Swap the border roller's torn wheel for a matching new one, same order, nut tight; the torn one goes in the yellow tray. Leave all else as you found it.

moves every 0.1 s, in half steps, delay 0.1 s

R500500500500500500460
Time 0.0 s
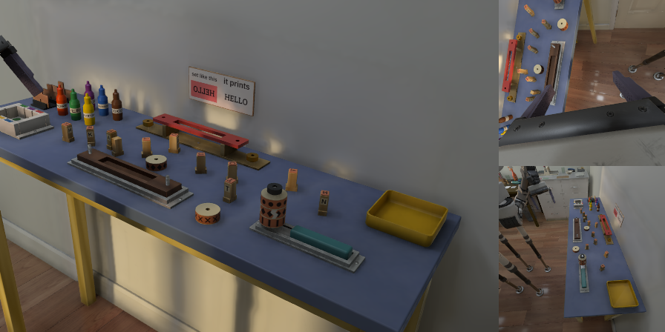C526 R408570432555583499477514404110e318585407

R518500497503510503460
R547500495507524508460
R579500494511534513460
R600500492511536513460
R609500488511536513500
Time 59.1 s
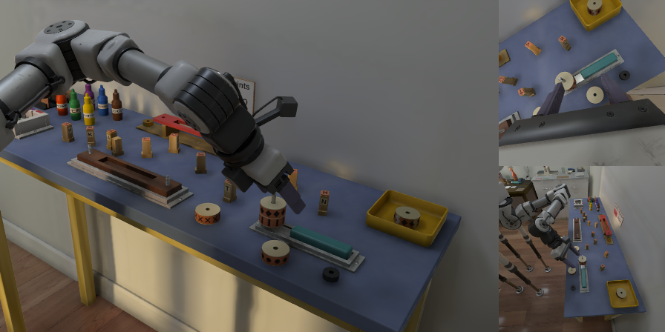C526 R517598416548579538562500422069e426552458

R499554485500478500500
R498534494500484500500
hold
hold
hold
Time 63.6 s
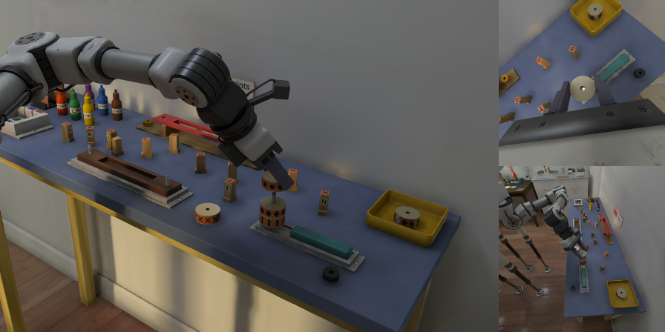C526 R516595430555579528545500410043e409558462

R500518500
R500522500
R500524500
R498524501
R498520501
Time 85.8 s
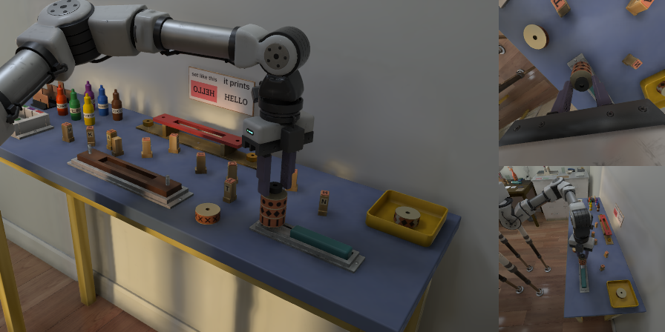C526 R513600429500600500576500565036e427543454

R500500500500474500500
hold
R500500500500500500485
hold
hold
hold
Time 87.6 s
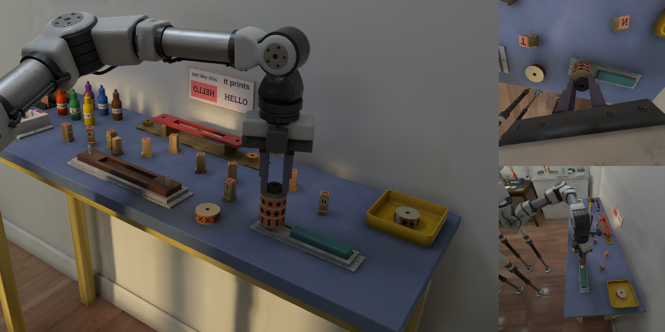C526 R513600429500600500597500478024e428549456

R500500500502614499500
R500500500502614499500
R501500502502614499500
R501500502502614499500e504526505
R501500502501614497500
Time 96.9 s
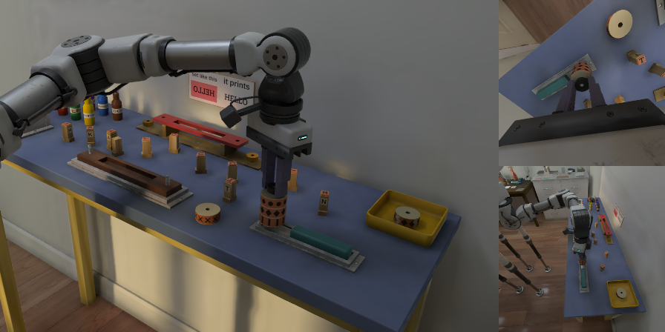C526 R513600429500600500449500586024e430558458

R500500500500568500500
R500500500499540498500
hold
hold
hold
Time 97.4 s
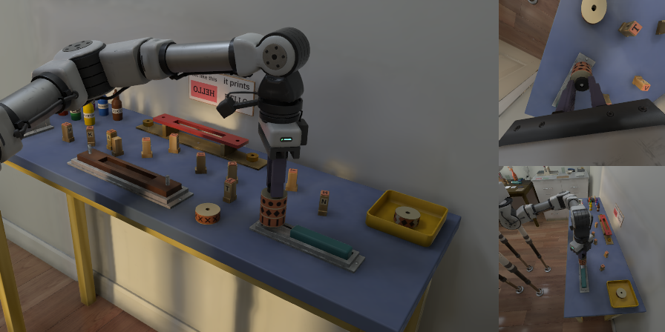C526 R513600429500600500486500599025e430560458

hold
R500500500500504500525
hold
hold
hold
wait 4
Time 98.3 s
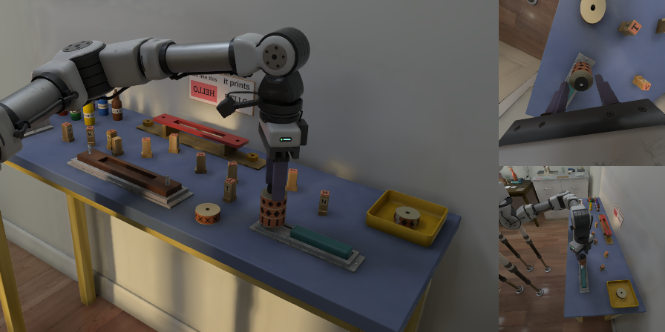C526 R513600429500600500487500599050e430560458

R500488500
R499466498e498468494
R494438496e491436488
R485414493e486428486
R468410484e481444490
R448426475
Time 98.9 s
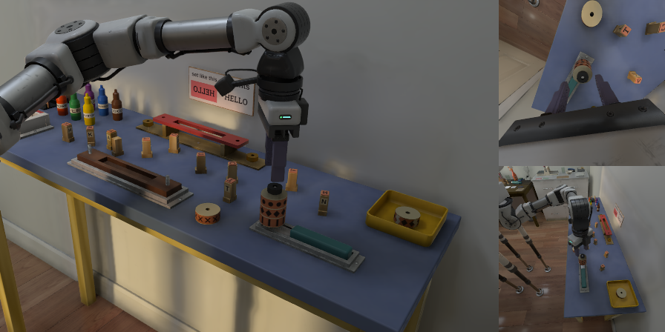C526 R512589429500600500488500599050e429549456

R443448473501500502500
R450466476
R468482484
hold
hold
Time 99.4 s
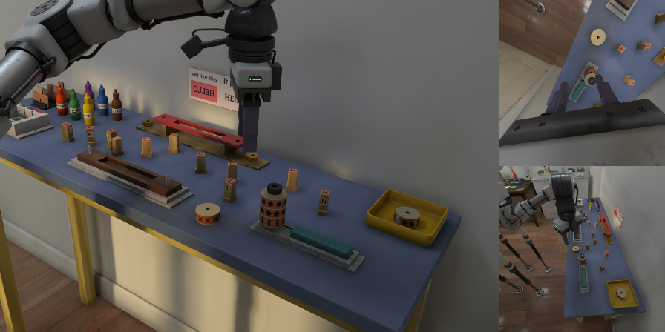C526 R500575423500600500488500599050e421543456

hold
hold
hold
R500500500
hold
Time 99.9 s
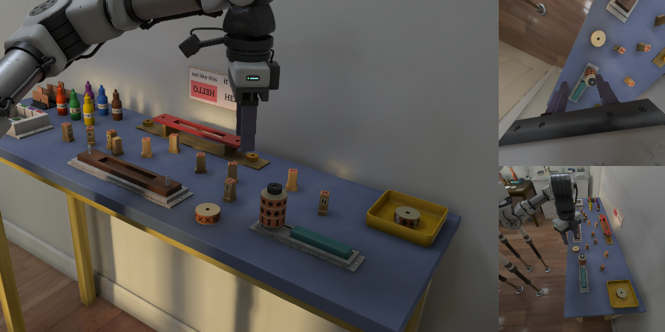C526 R500575423500600500488500599050e421543456

hold
hold
hold
hold
hold
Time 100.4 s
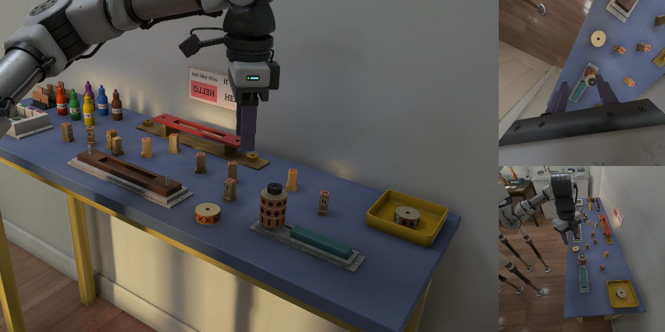C526 R500575423500600500488500599050e421543456

done
